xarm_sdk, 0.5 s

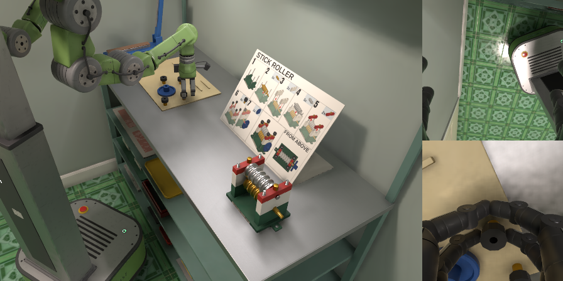R 519 -260 35, 0 0 -100, -82 -57 0, 0, tips 18 -7 142, 18 3 140, -18 20 145, -18 -18 145. L 418 257 161, 0 0 -100, -38 -92 0, 126, tips 18 74 147, 18 -74 147, -18 -74 147, -18 74 147. Base. Camera -535 -936 809, 68 36 -63, 48 -88 2
right.set_servo_cartesian([518.9, -259.9, 35.0, 179.9, 0.0, -55.2])
right.set_gripper_position(0)
right.move_thumb(18.3, -6.9, 141.8)
right.move_index(18.4, 3.2, 139.7)
right.move_middle(-18.4, 19.6, 145.5)
right.move_ring(-18.4, -18.5, 145.5)
left.set_servo_cartesian([418.4, 257.2, 161.2, 180.0, 0.1, -22.5])
left.set_gripper_position(850)
left.move_thumb(18.4, 74.0, 146.6)
left.move_index(18.4, -74.1, 146.5)
left.move_middle(-18.4, -74.1, 146.5)
left.move_ring(-18.4, 74.1, 146.5)
base.move(0.0, 0.0, 0.0)

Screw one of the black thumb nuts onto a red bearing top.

right.set_servo_cartesian([518.5, -260.2, 46.7, 180.0, 0.0, -55.2])
right.set_gripper_position(144)
right.move_thumb(18.3, -18.7, 146.8)
right.move_index(18.4, 18.5, 146.8)
right.move_middle(-18.4, 16.7, 147.0)
right.move_ring(-18.4, -17.7, 146.5)
left.set_servo_cartesian([418.5, 257.5, 161.1, 180.0, 0.1, -22.5])
base.move(-0.2, -0.1, 0.0)
